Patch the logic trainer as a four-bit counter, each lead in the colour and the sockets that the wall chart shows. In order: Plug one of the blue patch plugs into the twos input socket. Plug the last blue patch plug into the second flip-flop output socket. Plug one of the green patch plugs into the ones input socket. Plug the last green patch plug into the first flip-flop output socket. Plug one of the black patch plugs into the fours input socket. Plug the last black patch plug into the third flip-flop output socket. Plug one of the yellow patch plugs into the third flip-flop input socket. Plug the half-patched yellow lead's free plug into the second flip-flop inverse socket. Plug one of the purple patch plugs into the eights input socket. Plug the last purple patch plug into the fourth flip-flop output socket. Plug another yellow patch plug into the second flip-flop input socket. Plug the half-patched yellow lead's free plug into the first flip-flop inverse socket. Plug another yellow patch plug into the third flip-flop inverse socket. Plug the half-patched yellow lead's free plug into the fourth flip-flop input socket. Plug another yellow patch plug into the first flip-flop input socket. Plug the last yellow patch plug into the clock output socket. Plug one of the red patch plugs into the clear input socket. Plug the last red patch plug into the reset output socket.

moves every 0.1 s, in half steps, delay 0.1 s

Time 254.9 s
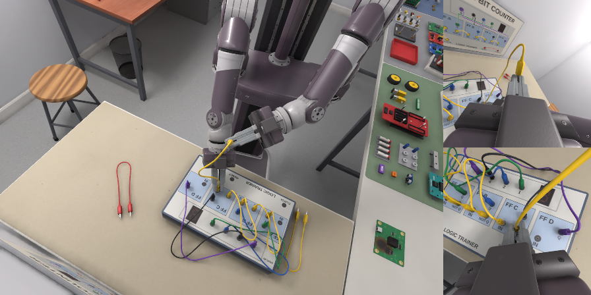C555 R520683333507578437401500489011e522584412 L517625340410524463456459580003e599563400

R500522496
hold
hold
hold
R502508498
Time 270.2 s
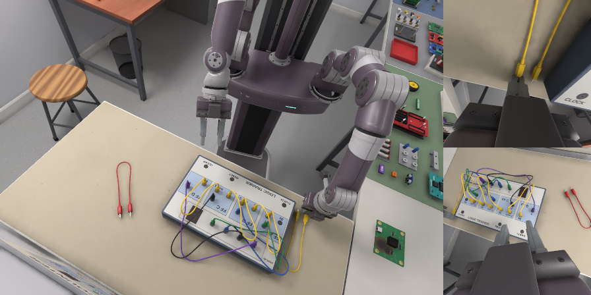C555 R513650354501580440400500498053e523553434 L598699324506598516406500534003e605590359

R590510452500496500500 L500484502
R600512448500494500500 L500462502
R606512446500494500500 L500440500498500502500
R606512444500494500500 L500424498494502504500
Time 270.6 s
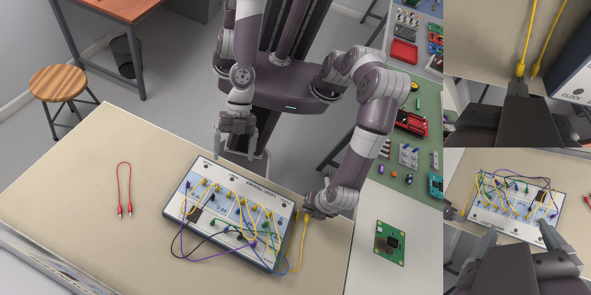C555 R531652343503581441400500495090e528555425 L598696324506598516406500534003e605588361

R604510444500492500500 L496416494484504510500
R604510444 L494408486472506516500
R594508450498494498500 L492396478460508522500
R582506456498494498500 L490386474450510528500
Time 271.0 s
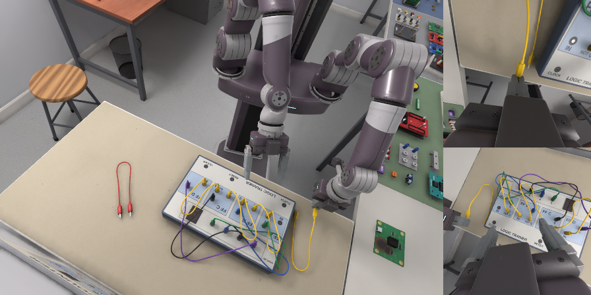C555 R554656331504581442400499491090e537559411 L598678322499600504407498537003e608574370

R562504468 L488380472444510528500
R540500478500496498500 L490380470444506528500
R518498488 L488376466446502530500
L488378464452496530500
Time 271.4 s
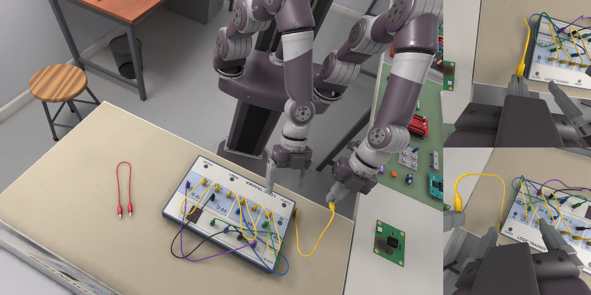C555 R568657324506581442401500489090e545563404 L595653316478591465411495545003e615558391

L486376462456490534500
R498498502498500500500 L486378462460486540500
L486376460462486544500
R500496502 L486378464464488544500e506500530
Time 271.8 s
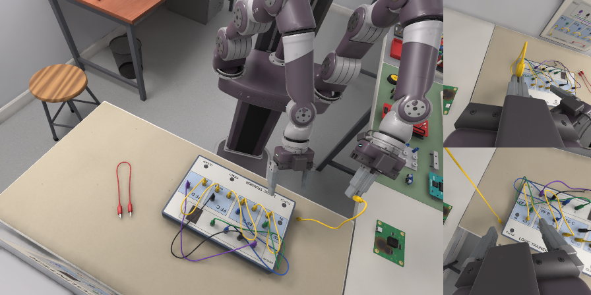C555 R568657323507581442401500488090e545563403 L593626308461567437410487542003e618554405

L484392474470492540500e504496520
L480410484478496534500e502496514
L476432494484502526500e500496508
L472452504490506520500e500496504
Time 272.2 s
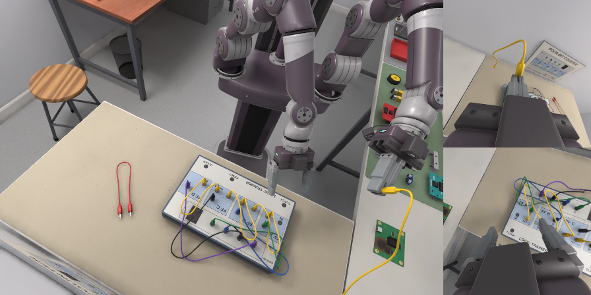C555 R569657323507581442401500488090e545563403 L590603302450538422414469541003e619554410

L468466512494510514500e498496504
L466474520496512510500e498498506
L462482530498512508500e498494512
Re500502498 L456486538498512508500e496488514
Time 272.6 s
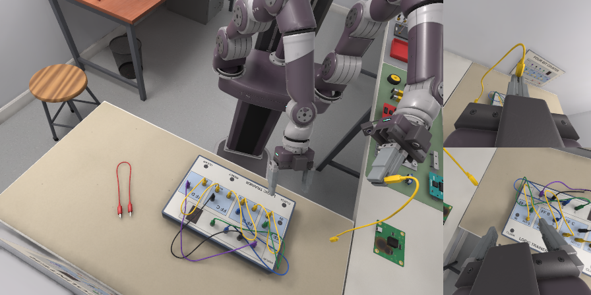C555 R569657323507581442401500488090e545563403 L584595304441528424420462548003e619553412

L460488540498510506500e496490518
Re500504500 L464490538498508504500e498490518
L468494536e498490522
Re500502500 L470498534e498490520
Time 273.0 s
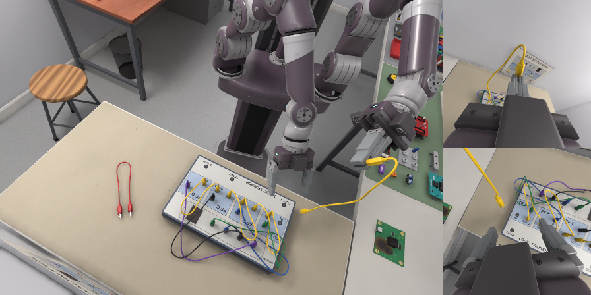C555 R568657323507581442401500488090e545563403 L575593311435524428426459553003e618550416

Re500504500 L474498534e498490522
Re500504502 L474500534e500492520
L478500528
L486500520
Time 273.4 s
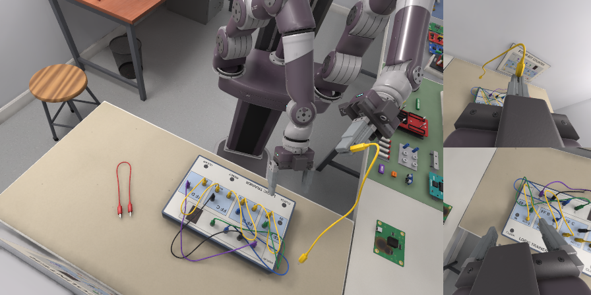C555 R568657323507581442401500488090e545563404 L570593318435524428426459554003e618548421

L494498510
hold
L498498504
hold
